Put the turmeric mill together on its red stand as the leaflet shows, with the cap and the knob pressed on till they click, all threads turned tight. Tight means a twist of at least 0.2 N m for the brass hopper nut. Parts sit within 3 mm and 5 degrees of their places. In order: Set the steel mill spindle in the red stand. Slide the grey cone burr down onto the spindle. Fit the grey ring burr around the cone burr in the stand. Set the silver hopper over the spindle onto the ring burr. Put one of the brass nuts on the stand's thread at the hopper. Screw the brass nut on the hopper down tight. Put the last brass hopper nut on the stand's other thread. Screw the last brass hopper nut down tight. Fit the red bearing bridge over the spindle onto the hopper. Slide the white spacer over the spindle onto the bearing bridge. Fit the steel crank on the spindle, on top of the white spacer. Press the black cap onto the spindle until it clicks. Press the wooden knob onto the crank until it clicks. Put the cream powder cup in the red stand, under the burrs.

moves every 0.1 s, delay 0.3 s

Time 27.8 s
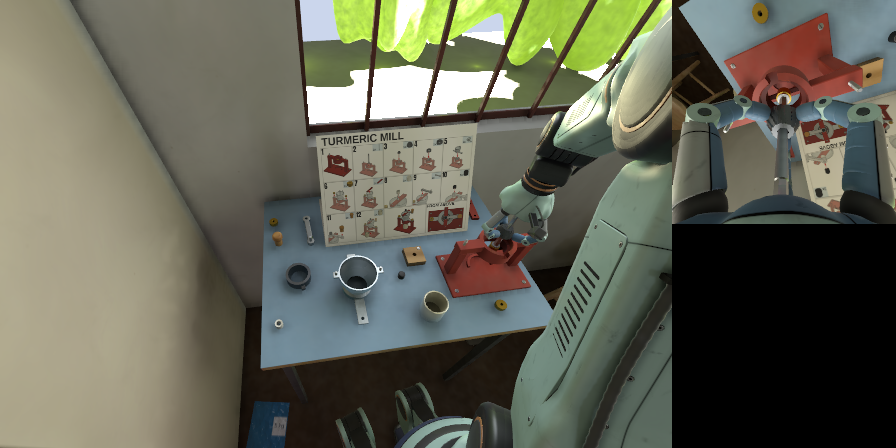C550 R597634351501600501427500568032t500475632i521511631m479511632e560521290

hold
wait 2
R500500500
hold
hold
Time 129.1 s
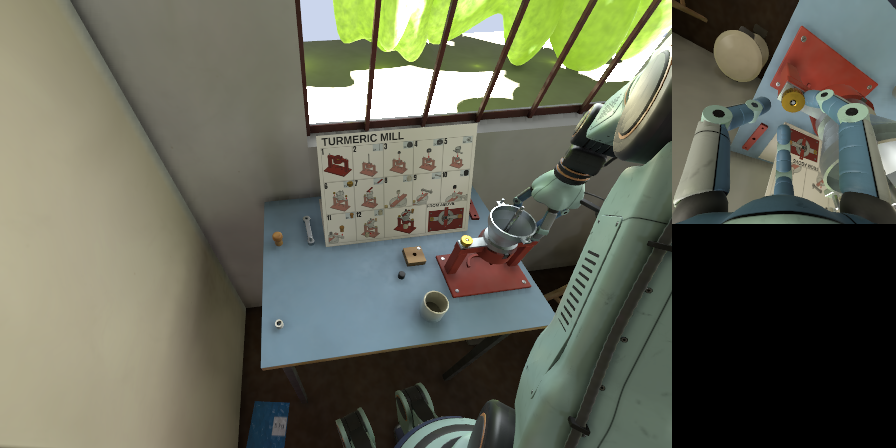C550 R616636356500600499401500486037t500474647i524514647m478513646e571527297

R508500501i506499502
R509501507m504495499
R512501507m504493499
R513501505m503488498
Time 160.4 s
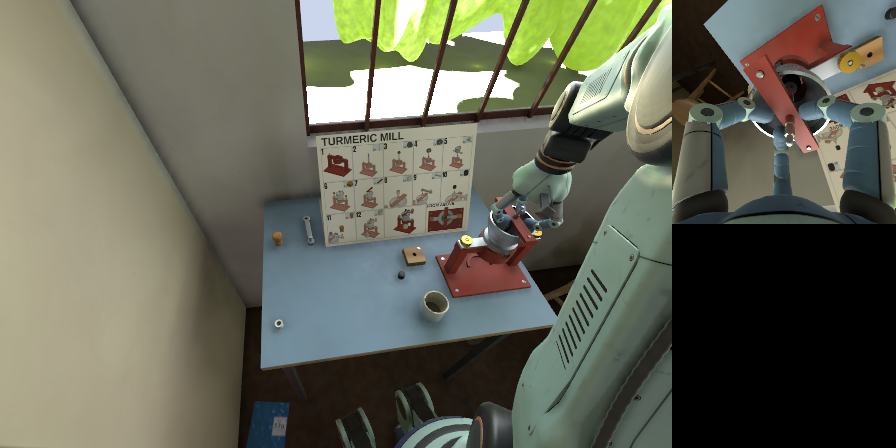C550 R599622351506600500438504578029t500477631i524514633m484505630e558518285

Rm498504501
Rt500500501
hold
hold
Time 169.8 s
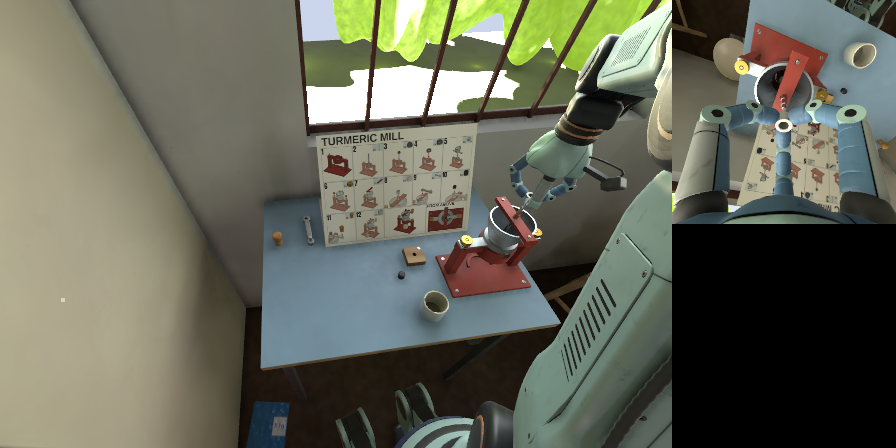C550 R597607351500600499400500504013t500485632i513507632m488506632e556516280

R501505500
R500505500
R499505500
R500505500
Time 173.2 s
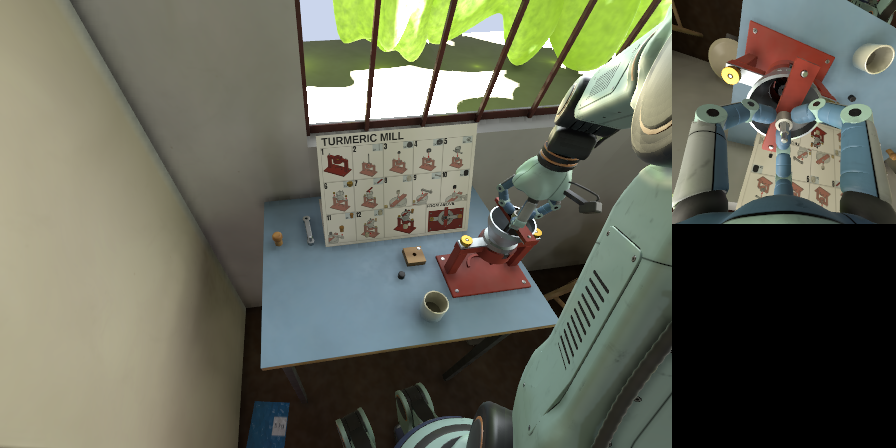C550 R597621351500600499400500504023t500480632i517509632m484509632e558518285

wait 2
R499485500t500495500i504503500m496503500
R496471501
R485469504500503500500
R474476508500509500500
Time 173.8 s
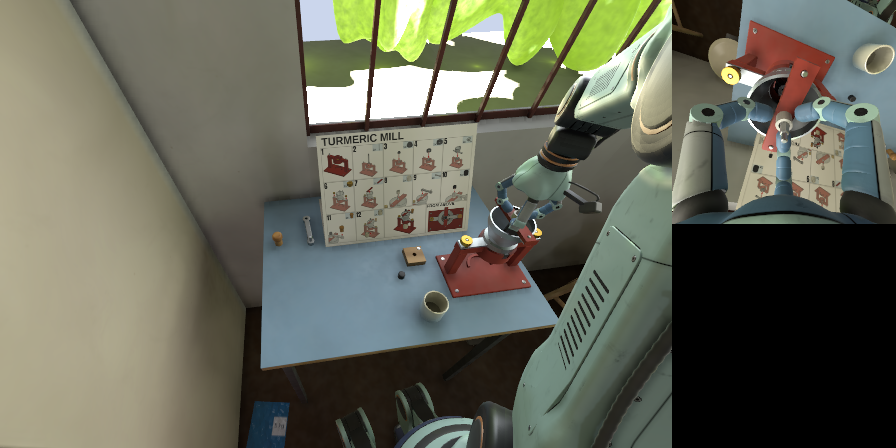C550 R597620351500600499400500504028t500478632i519511632m481511632e557517284

R466487510500517500500
R460497512500525500500
R452502514501529500500
R447504516501529500500
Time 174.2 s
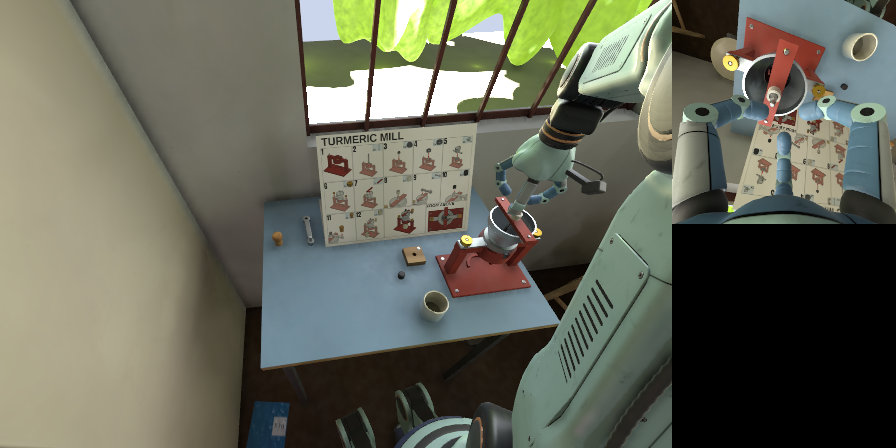C550 R589608353501600500401501513037t500473632i523513632m477513632e553516280

R444505516501529501500
R444505516502529501500
R445504516502529501500
R444504516501528501500
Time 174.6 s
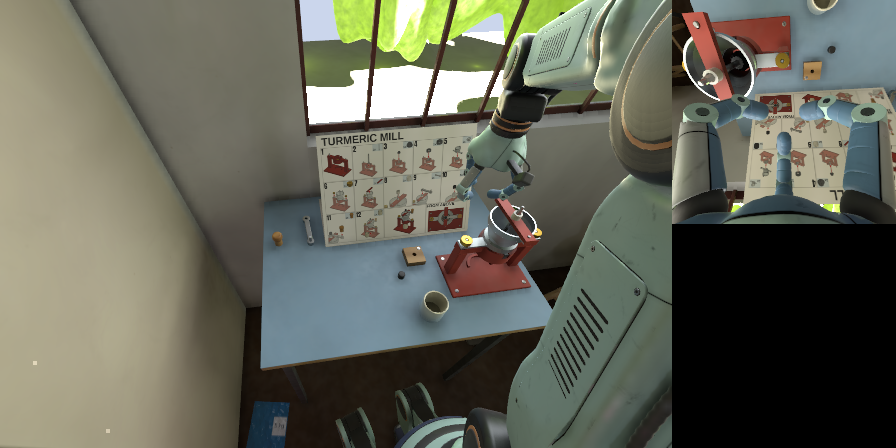C550 R568609359502600500415502553038t500473632i523514632m477513632e549516281

R443505517501529501500
R444505517501529501500
R444505516501529501500
R444505516501529501500
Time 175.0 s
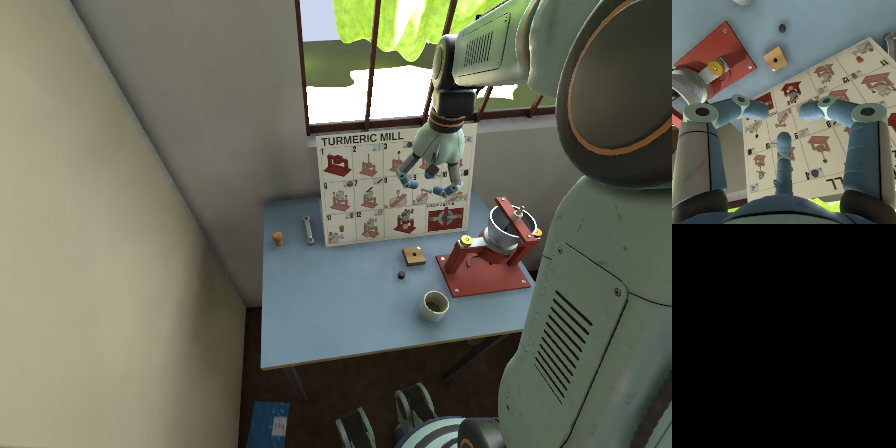C550 R543611366502600501445500584038t500473632i523514632m477513632e543518285

R444505517502529501500
R445505516502529500500
R444505516501529500500
R444505516501529501500
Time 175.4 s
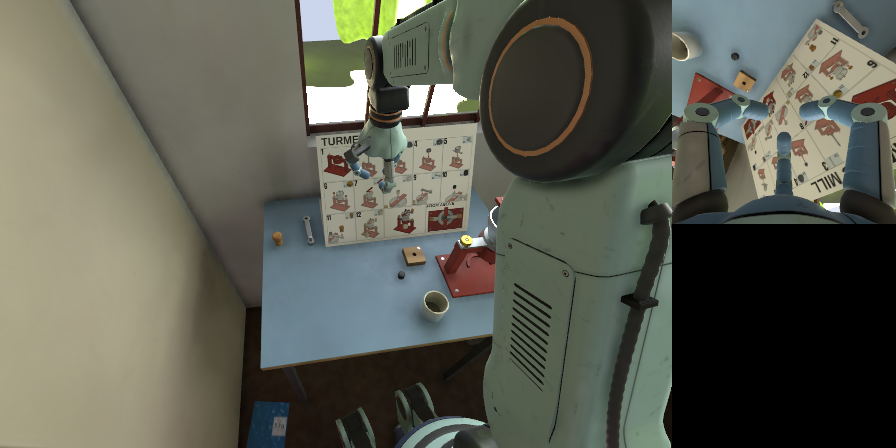C550 R519613373503600501486499599038t500473632i523514632m477513632e536524294

R445505516501528501500
R445505516501529501500
R449506515502529501500
R455509514502528500500
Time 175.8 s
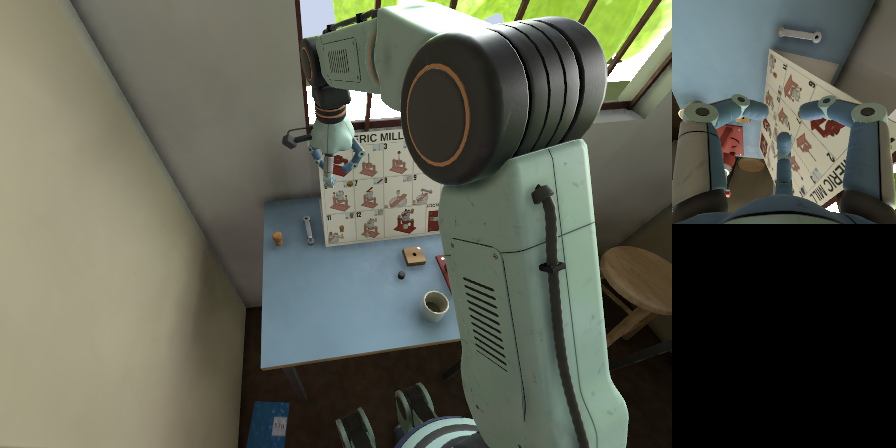C550 R494615380504600501529497596038t500473632i523514632m477513632e524535304

R464516512501524500500
R472526511501519501500
R485540509501511501500
R497551506
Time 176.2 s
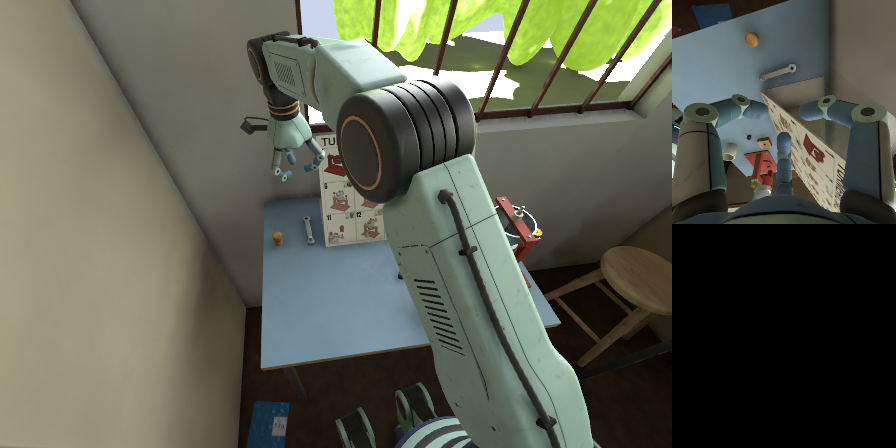C550 R473618387505600501566496575038t500473632i523514632m477513632e512551312

R507555504
R512556503
R512550502
R511545501
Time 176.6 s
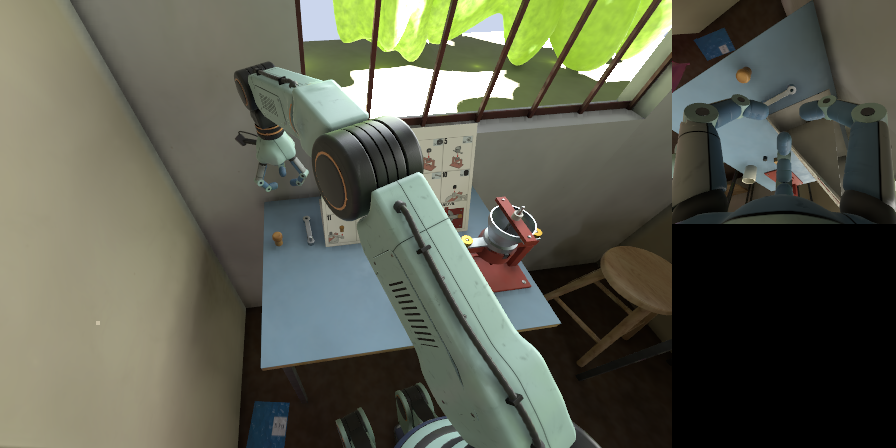C550 R468637390505600501575495565038t500473632i523514632m477513632e509560317

R509536501
R507527501
R504514501
hold
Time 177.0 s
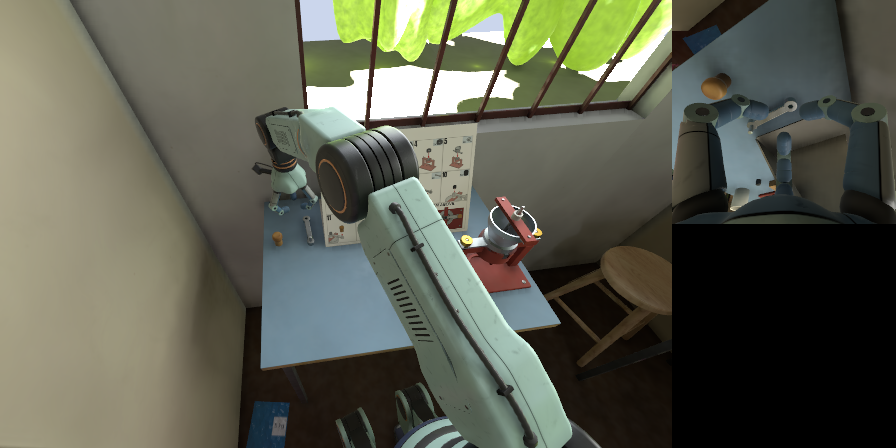C550 R473658391505600501575496566038t500473632i523514632m477513632e510565320

R500500499
hold
R500501500
R503505501
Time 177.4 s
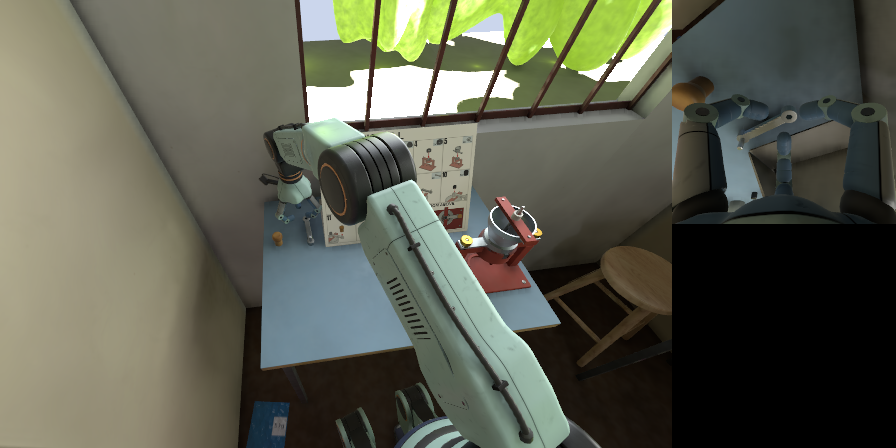C550 R474664391505600501575496566038t500473632i523514632m477513632e510566321

R506511501500499500500
R508514502
R508515502500499499500
R507512501
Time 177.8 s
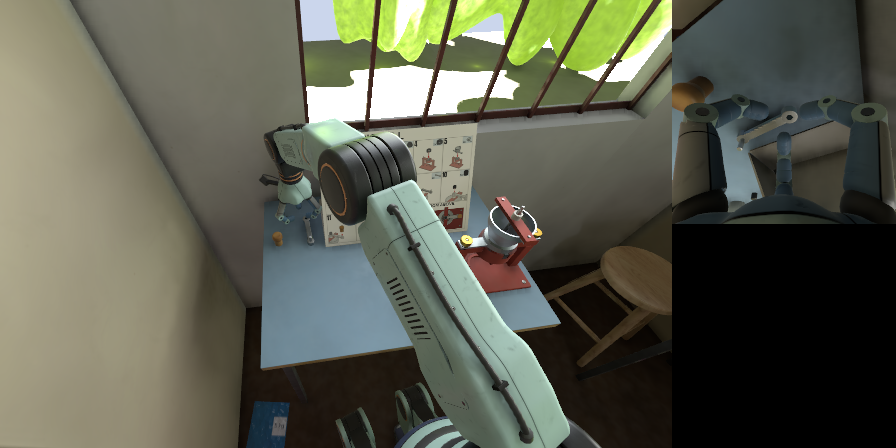C550 R475665391505600501575495566038t500473632i523514632m477513632e510567321

R505508501500499500500
R503505500
hold
hold
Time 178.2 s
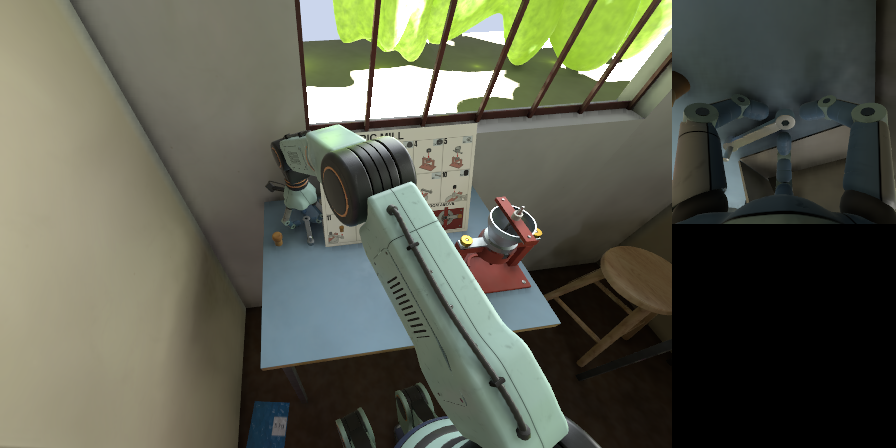C550 R479671392506600501574495567038t500473632i523514632m477513632e511569323

Rt500500501
Rt500505501i496498501m504498501
Rm504498500
Ri496497500m504497500
Rt500503500i495497500m505497500
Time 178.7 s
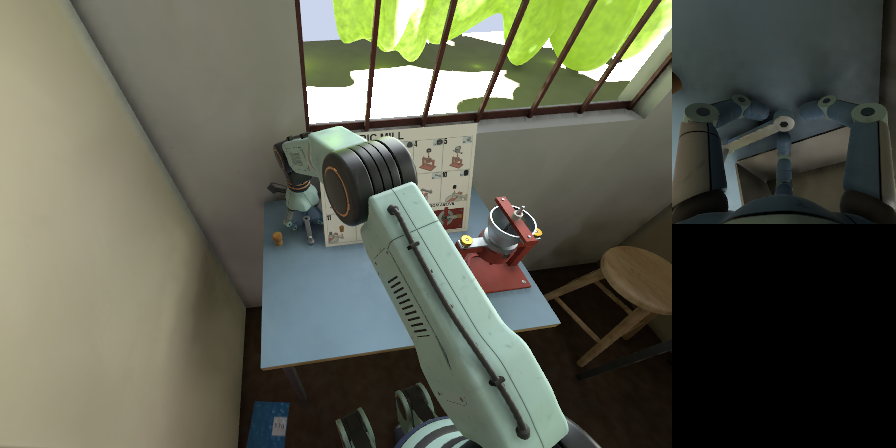C550 R479672392505600501574495567036t500474632i523513632m478513633e511569323

hold
Rt500503500i496497500m504497500
Rt500503500i495497500m505497500
Rt500504500i495497500m505497500
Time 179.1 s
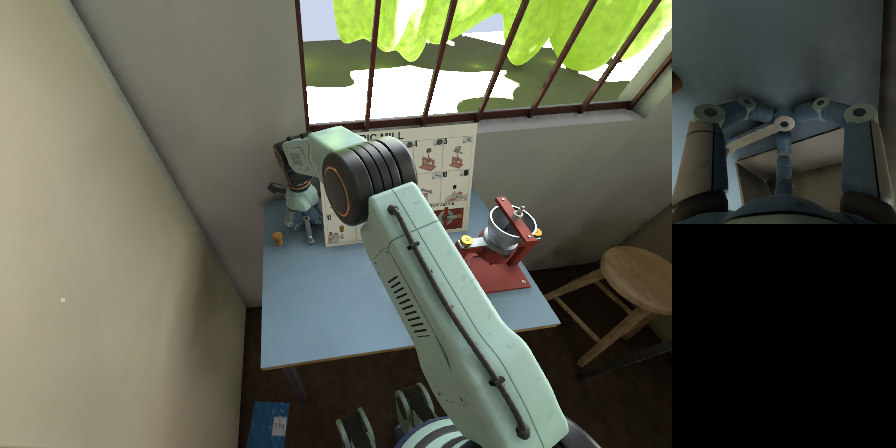C550 R479672392505600501574495567024t500479632i517510633m483510633e511569323

Rt500504500i500500499m501500499
Rt500500499i497499498m503499498
Rt500503497i492496494m508496494
Rt500506495i487493491m513493491
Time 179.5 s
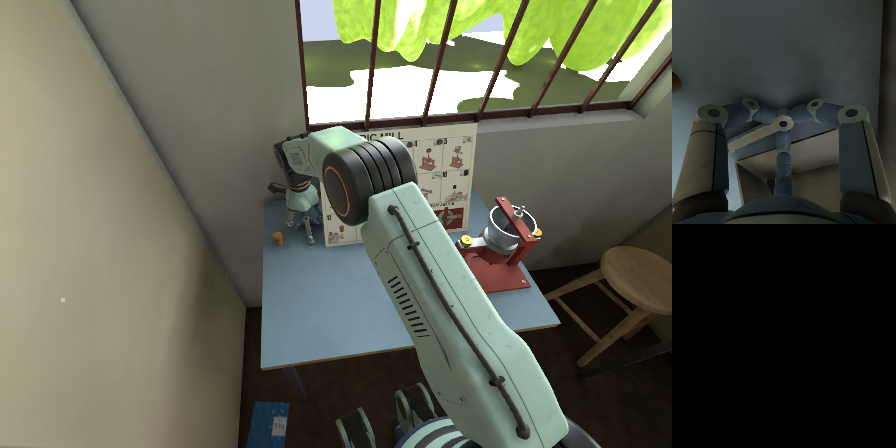C550 R479672392505600501574495567017t500483633i514508633m486508634e511569323

Rt500508495i487493491m513493491
R500501500
hold
R500501500
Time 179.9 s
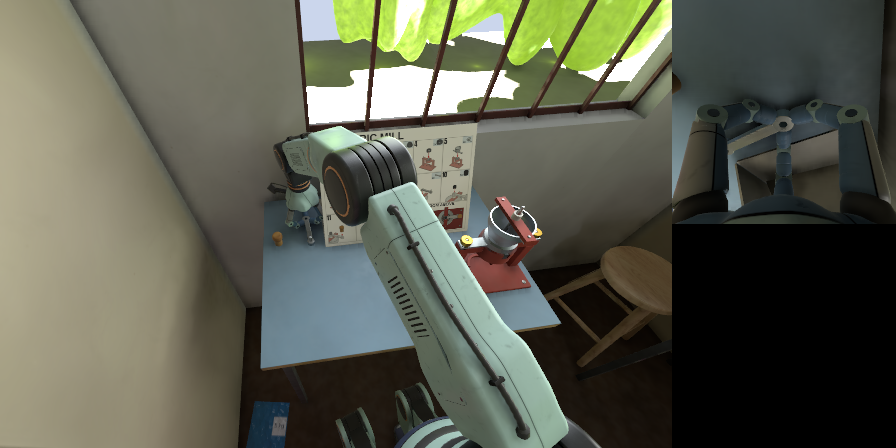C550 R479672392505600501574495567015t500483631i513507632m487507632e511569323

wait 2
R500502500
hold
R500501500
hold
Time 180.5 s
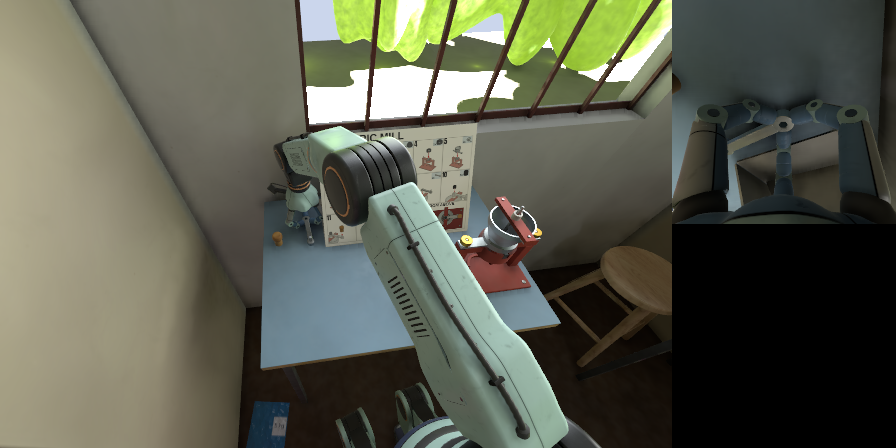C550 R479672392505600501574495567015t500483631i513507632m487507632e511570323

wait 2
R496492500
R491482499
R486470498
R484462498
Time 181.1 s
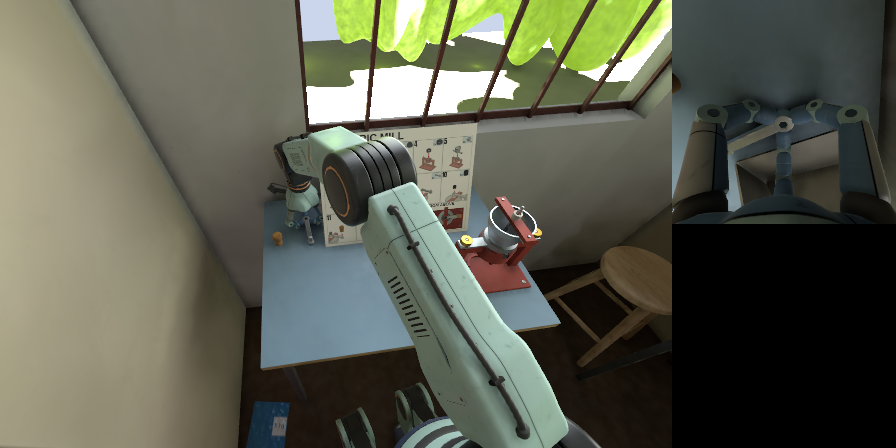C550 R478671392505600501574495567015t500483631i513507632m487507632e511569322

R481454498
R481449496
R490446493
R503446491499499500500
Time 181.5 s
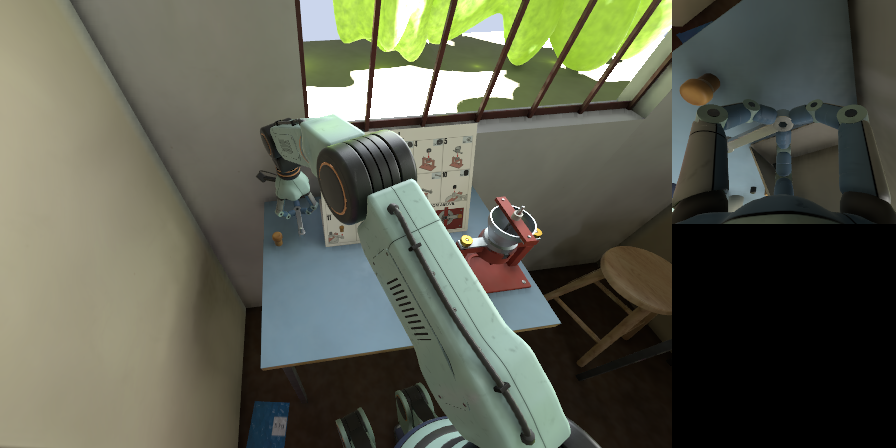C550 R471655391505600502574495567015t500483631i513507632m487507632e509564319

R520453489499491500500
R534461488499483500500
R543467487500481499500
R547471486500483499500
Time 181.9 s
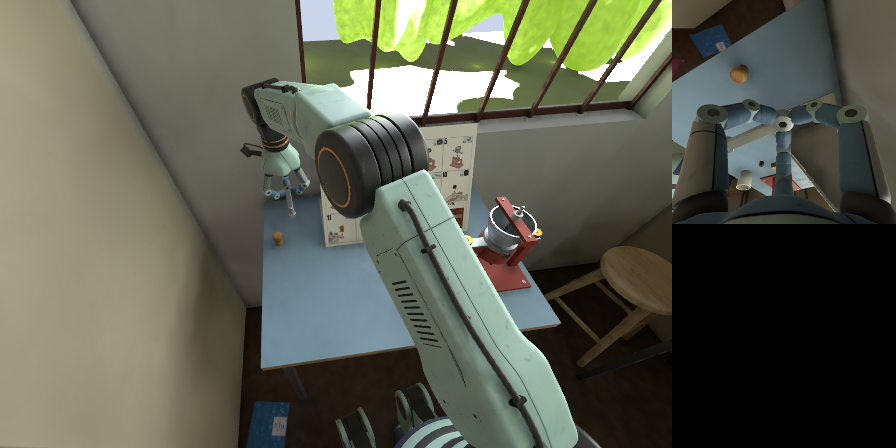C550 R472633387505600502570495571015t500483631i513507632m487507632e512552313

R549473485499484499500
R550473486499484500500
R549473487499485500500
R549473486499485499500
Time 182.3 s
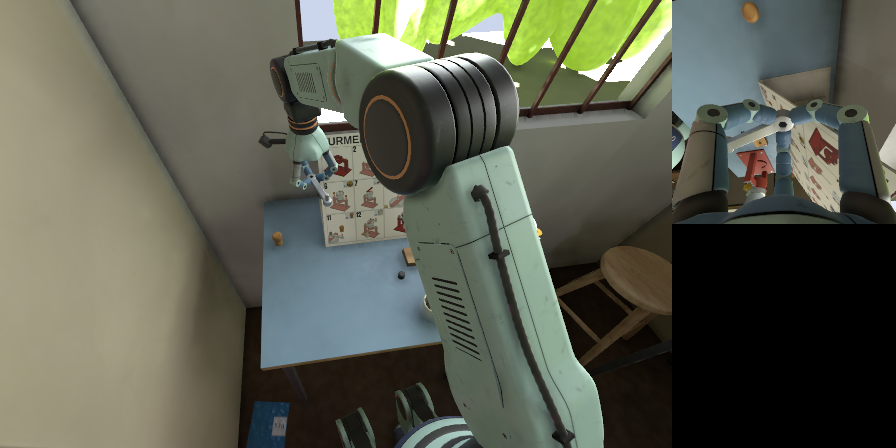C550 R492619381505600503548495587015t500483631i513507632m487507632e525534303

R549473486500485499500
R549473487500484499500
R550472486499484499500
R550472486499484499500
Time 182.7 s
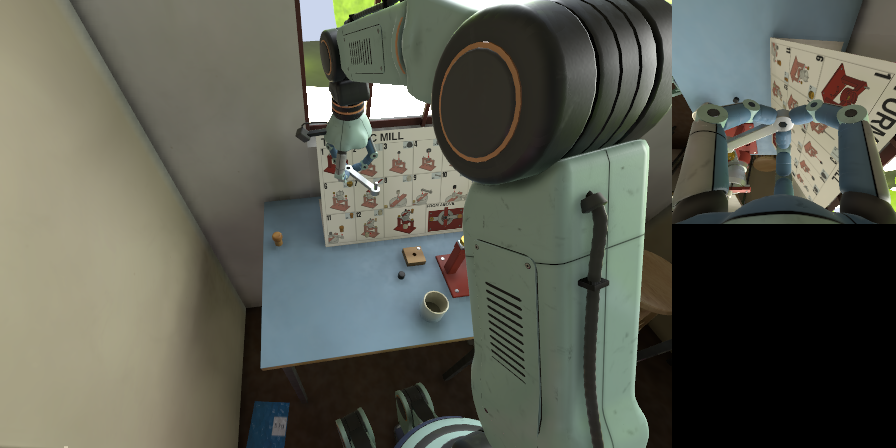C550 R513608375503600504527495596015t500483631i513507632m487507632e536523292

R550473486500485499500
R549473487500485499500
R550472487499484499500
R550473486499485499500
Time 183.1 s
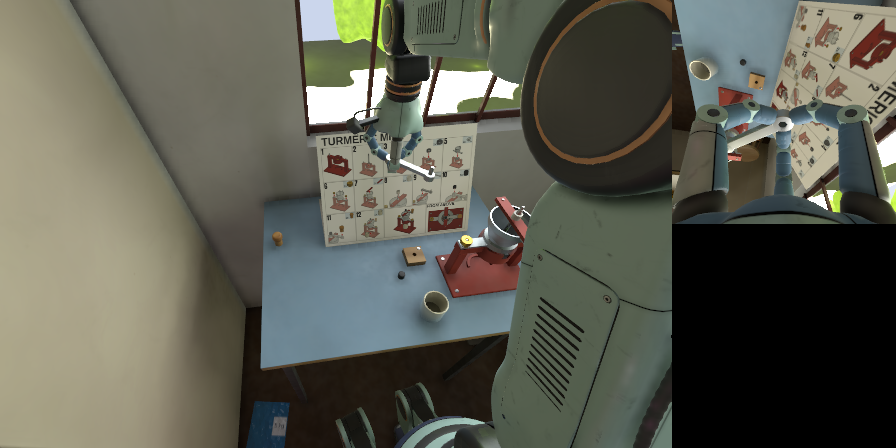C550 R535596369502600505503494600015t500483631i513507632m487507632e543516281

R549474487499485499500
R550472486500484499500
R550473487500485499500
R550472487500485499500
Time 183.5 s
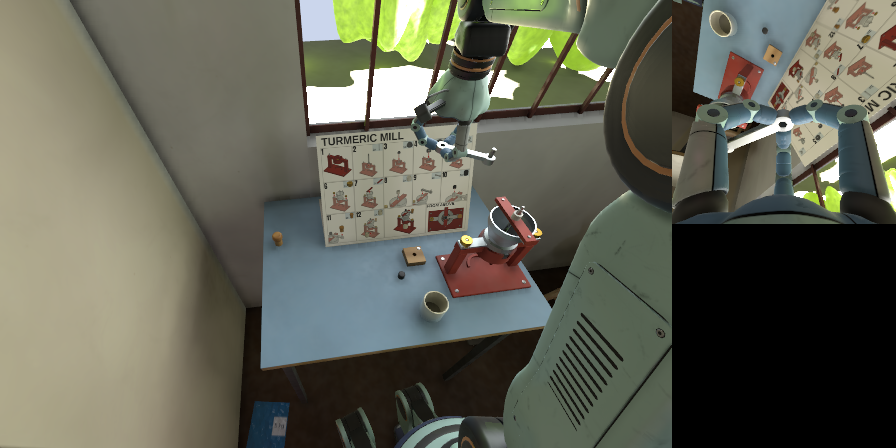C550 R556584363501600506480495598015t500483631i513507632m487507632e547513273

R550473487499484498500
R550476486499483498500
R549488487499484499500
R544505488500486499500
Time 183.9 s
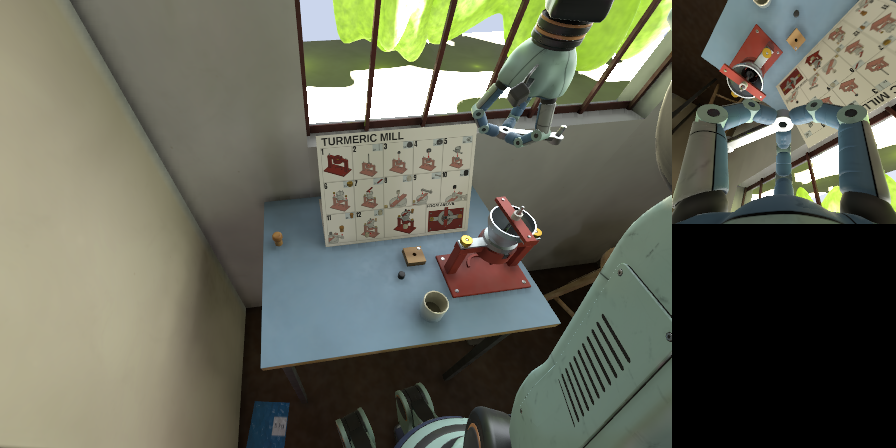C550 R578572356500600506457494590015t500483631i513507632m487507632e549512271

R530528492500491499500
R515547496
R505555499
R501555500
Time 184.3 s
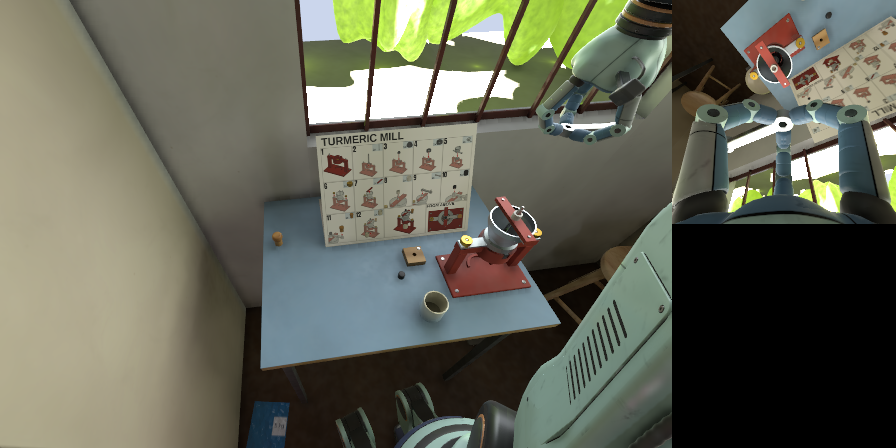C550 R595574351499600506440494580015t500483631i513507632m487507632e552513272

R500549500
R500541500i489493493
R500530500
R500521500
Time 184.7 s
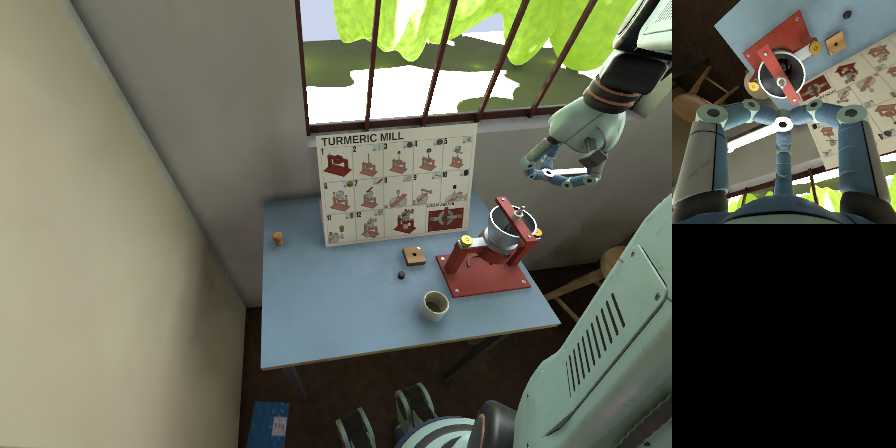C550 R597598351499600506439495579015t500483631i513507632m487507632e554514275

R499511500
R499503500
hold
hold
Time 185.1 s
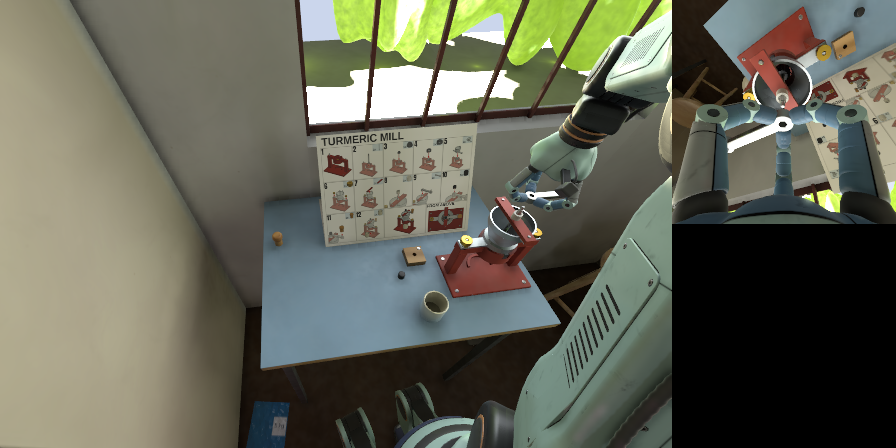C550 R597608351499600506440495579015t500483632i513507632m487507632e555515278

hold
R501501500501499498500
R501502500
R500503500501500498500
R500504500
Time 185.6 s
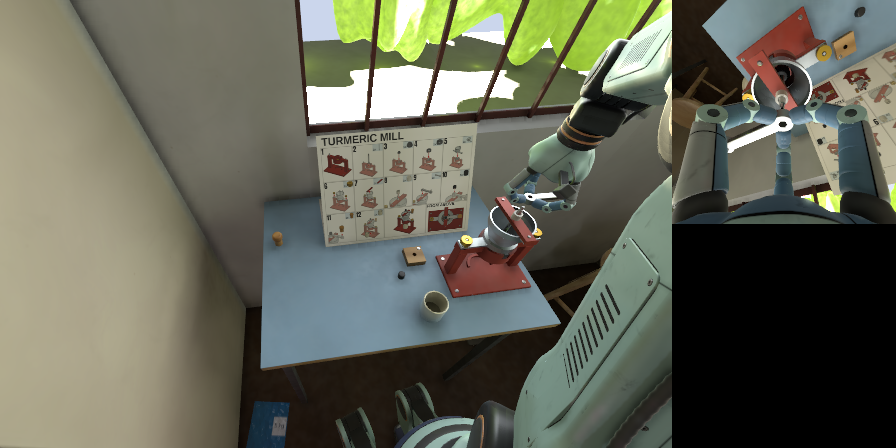C550 R597608351500600506439495579015t500483632i513507632m487507632e555515277

R500505500
R500505500
R500505500
R500505500
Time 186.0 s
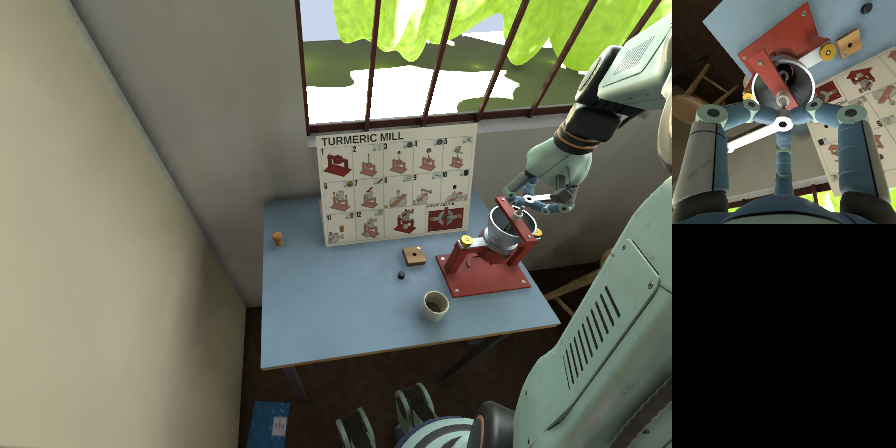C550 R597610351502600507439496579015t500483632i513507632m487507632e555515278

R500504500
R500504500
R500504500
R500505500
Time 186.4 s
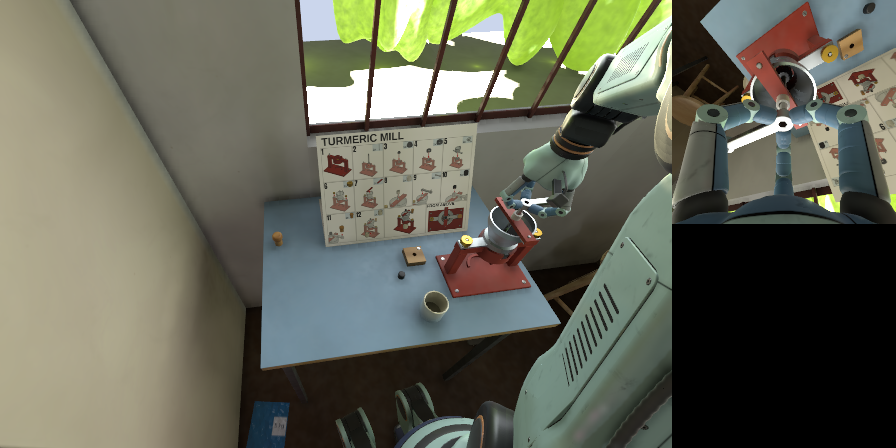C550 R597612351502600507439496579015t500483632i513507632m487507632e555515278

R500505500
R500505500
R500504500
R500504500
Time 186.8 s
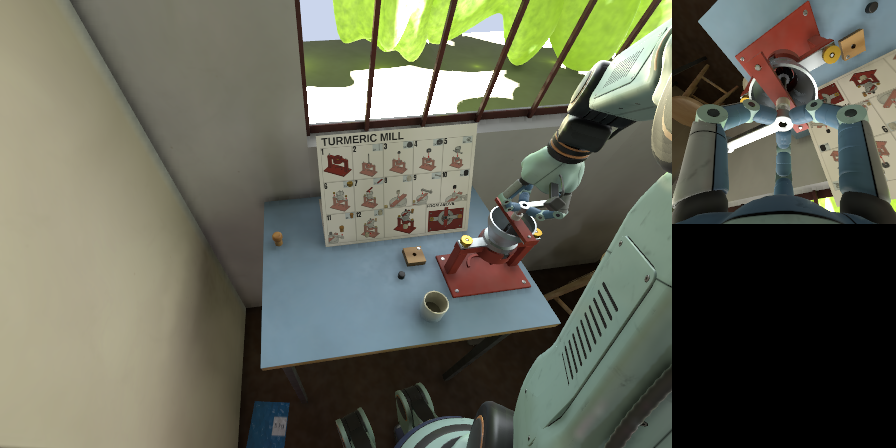C550 R597614351502600507439496579015t500483632i513507632m487507632e555515279

R500504500
R500505499
hold
hold
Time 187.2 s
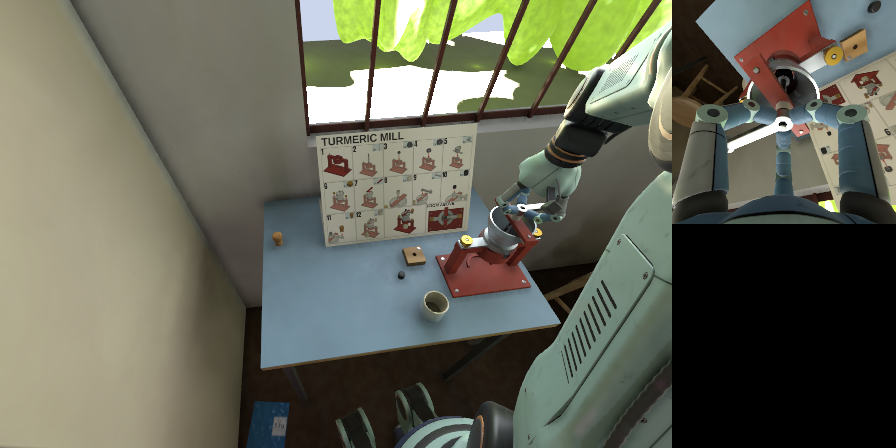C550 R597616351502600507439496579015t500483632i513507632m487507632e556516280

hold
Rt500506496i491495495m509496495
Rt500502499i497498499m503498499
Rt500499500i501500500m499500500
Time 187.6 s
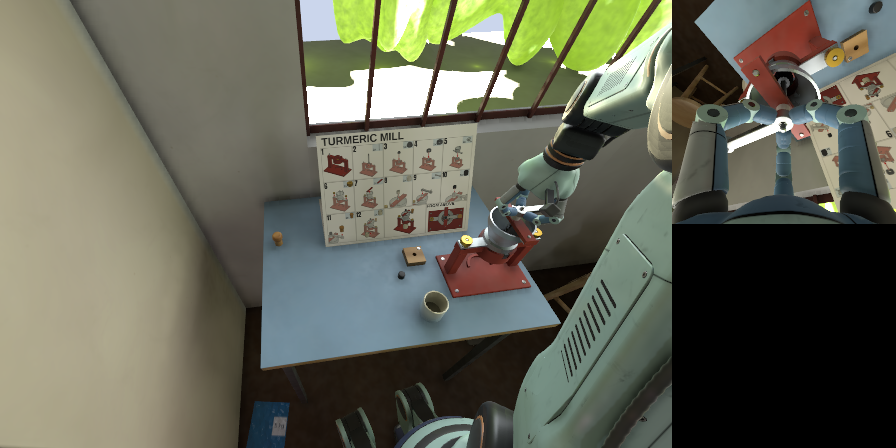C550 R597617351502600507439496579015t500483631i513507632m487507632e556516280

Rt500497500i503502500m498501499
Rt500495500i504503500m496502499
Rt500493501i507505500m493505500
Rt500496500i505504500
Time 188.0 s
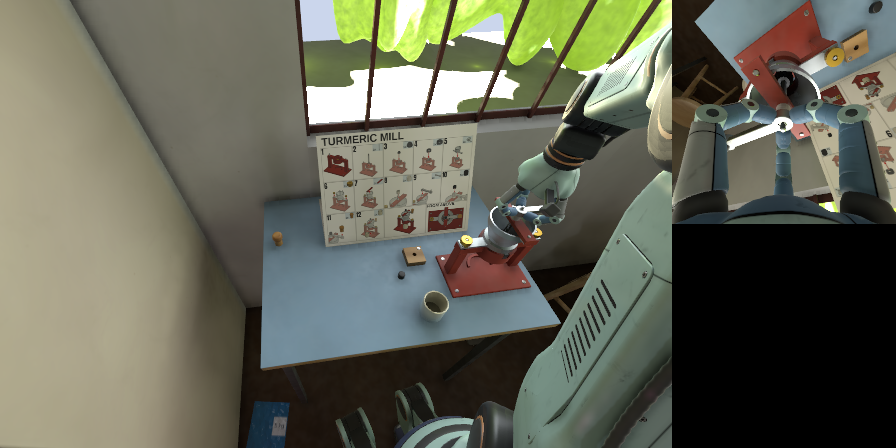C550 R597617351502600507439496579019t500481632i515508632m485507633e556516280

Rt500499500i503502500m497503500
Rm499501500
hold
hold
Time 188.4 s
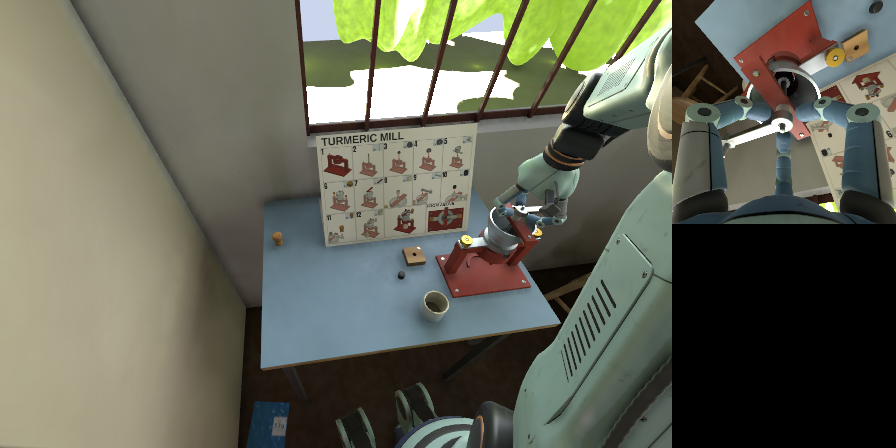C550 R597617351502600507439496579032t500476632i521512632m479512632e556516280

hold
R499487500t500502500i498499499m502499499
R495476500499499500500t500504498i495497497m505497497
R483480498499495500500t500501500i498499499m502499499
R470494496499490501500t500499501i501501501m499500501
R461512495498487501500m498501502
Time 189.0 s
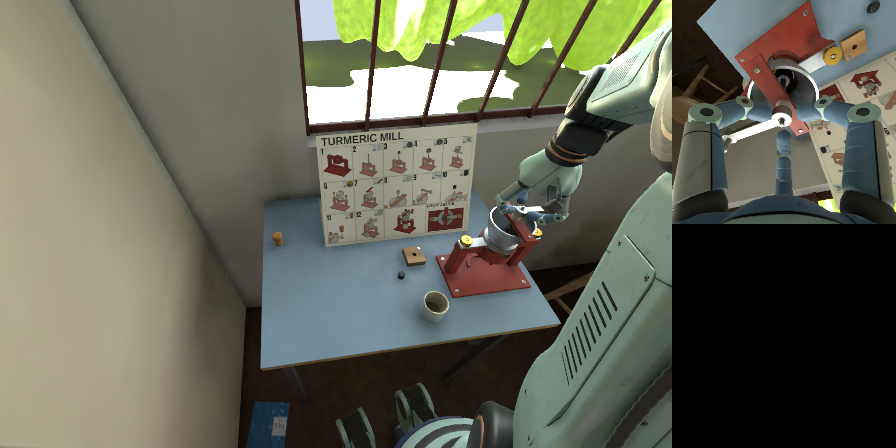C550 R596612351502600507439496579028t500478632i519511631m481511631e555515278

R458526495498486500500
R457532495498486500500i501500501
R456533494498486501500
R457533494498486501500
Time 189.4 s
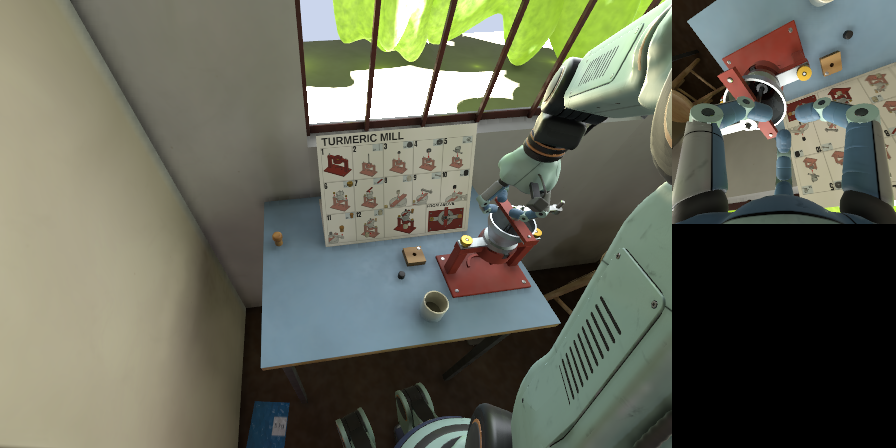C550 R581616349501600505426498567029t500477633i520512632m481511632e550514275

R458533494498486501500
R458533495498485501500
R459535495498484501500
R465539495499487501500
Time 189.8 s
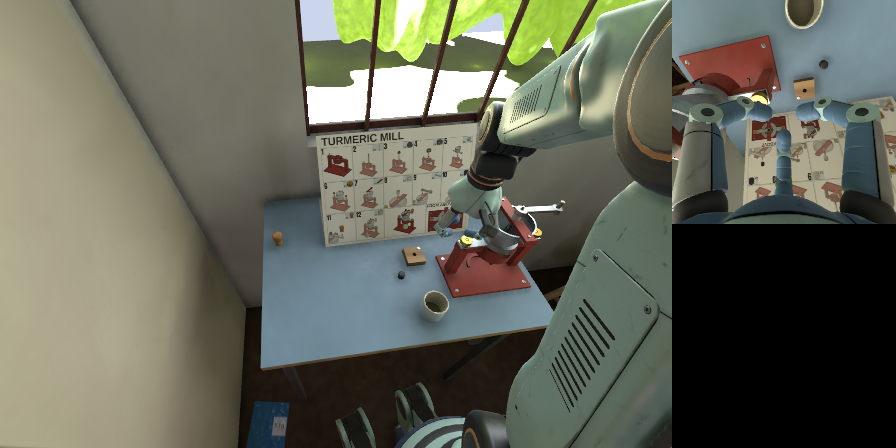C550 R562630346500600502413499550030t500477633i520511633m480511633e548515278

R472543496499491501500
R482544498500495501500
R489542499
R495535499
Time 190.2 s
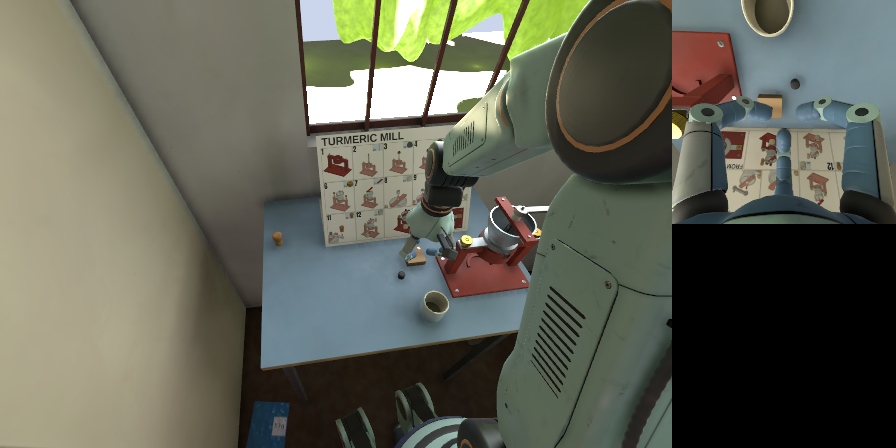C550 R546648344500600499405500532030t500477633i520511633m480511633e545520288

R499527499
R500514500
hold
hold
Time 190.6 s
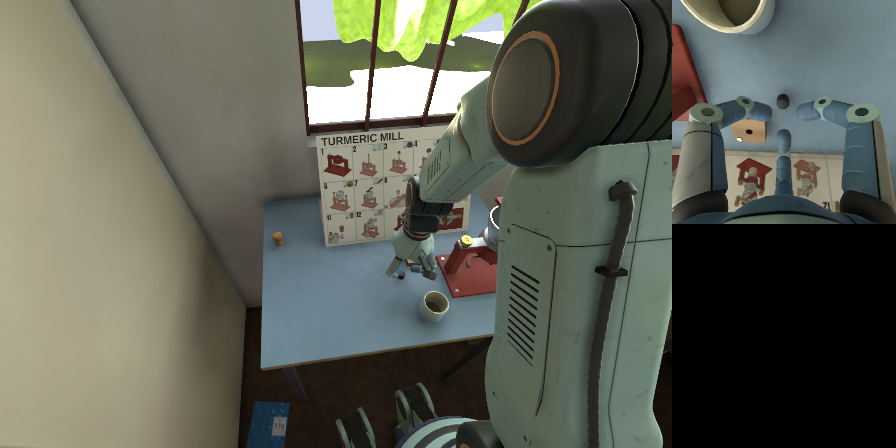C550 R544663344499600499405499530030t500477633i520511633m480511633e543527299

hold
R501508500500500499500
R501515499
R500516499
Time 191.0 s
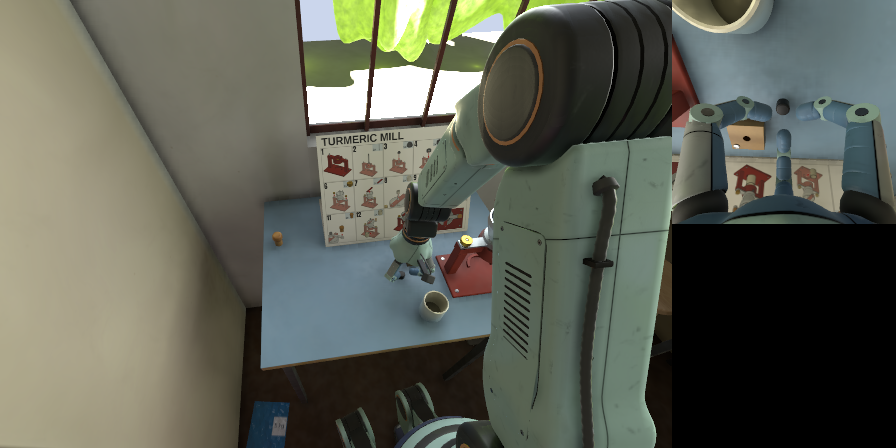C550 R543664344499600499405499530030t500477633i520511633m480511633e543527300

R500512500
R500507500
hold
hold
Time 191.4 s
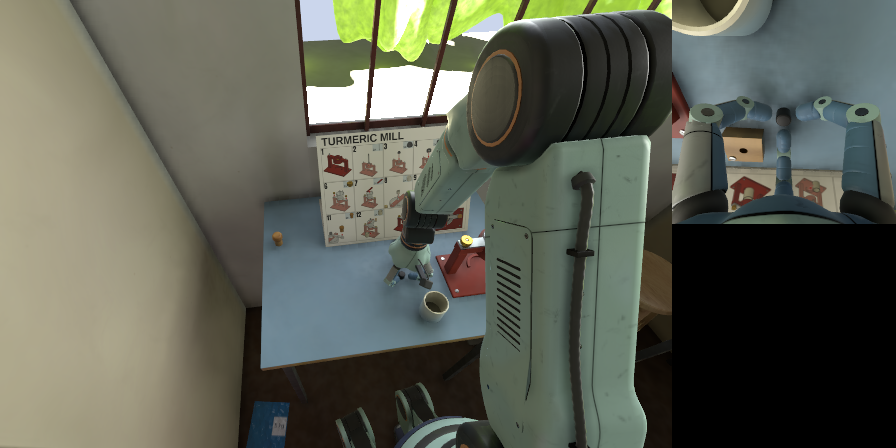C550 R544670344500600499405500530030t500477633i520511633m480511633e543531304

hold
Rt500505500i495498500m504498500
hold
Rt500505500i495497500m504498500
Rt500504500i496497500m504497500
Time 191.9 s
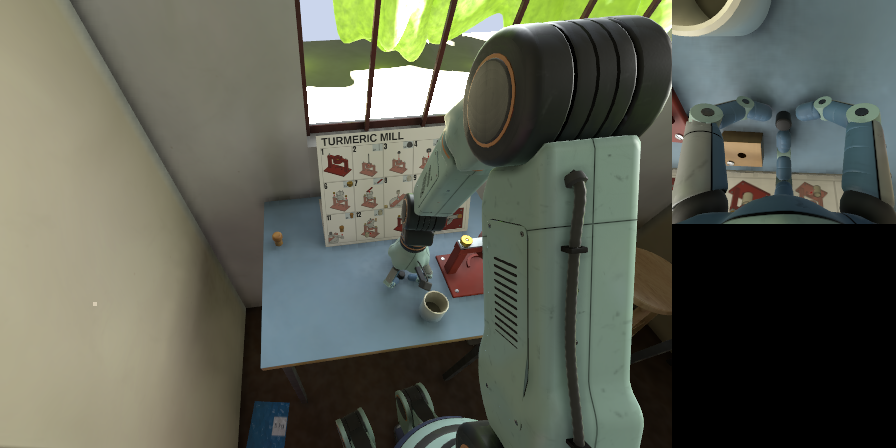C550 R544671344500600499405500530028t500478633i519511633m481511633e543531305

Rt500503500i496497500m504497500
Rt500504500i495497500m504497500
Rt500500499i499500499m501500499
Rt500502498i496498497m504498497
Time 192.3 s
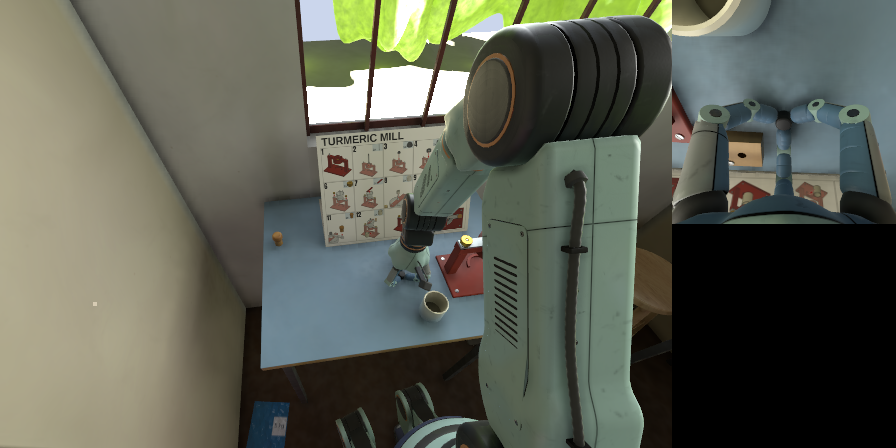C550 R544671344500600499405500530016t500484633i514508633m486508633e543531305

Rt500504497i494496495m507496495
Rt500505496i492495494m508495494
Rt500505497
Rm507496495
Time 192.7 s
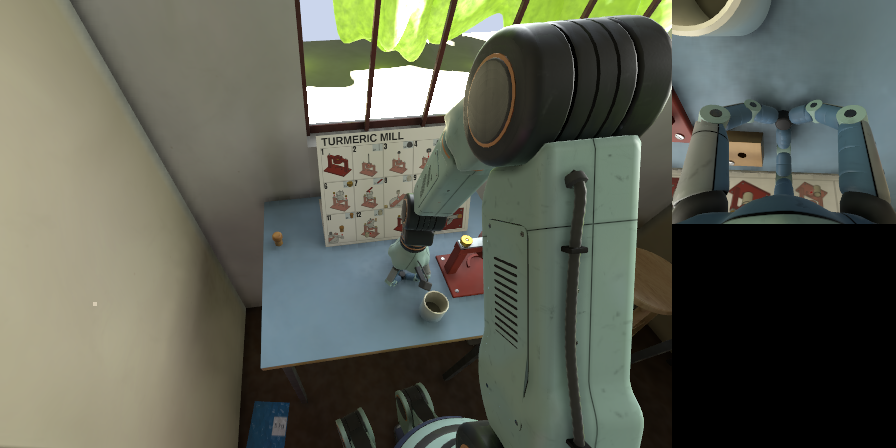C550 R544671344500600499405500530014t500484632i513507632m487507632e543531305

hold
Ri493496496
Rm507496496
R500494500
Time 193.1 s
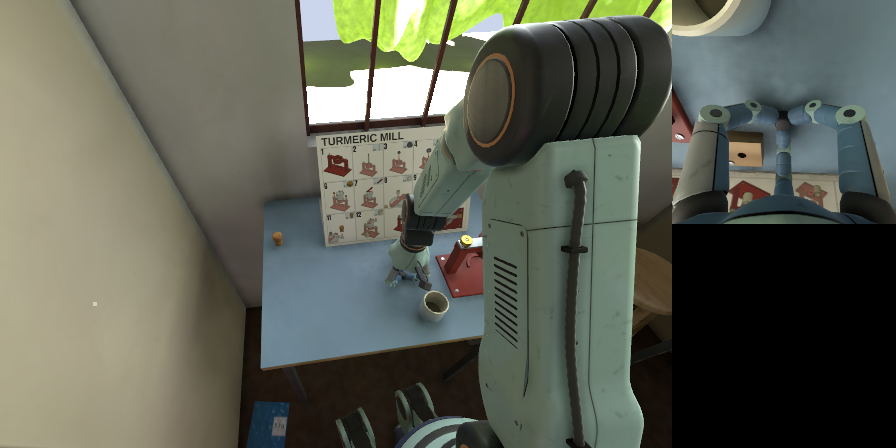C550 R544671344500600499405500530013t500485632i512507632m487507632e543531305

R500484500
R501472500
R501462501
R505454501
R512449502
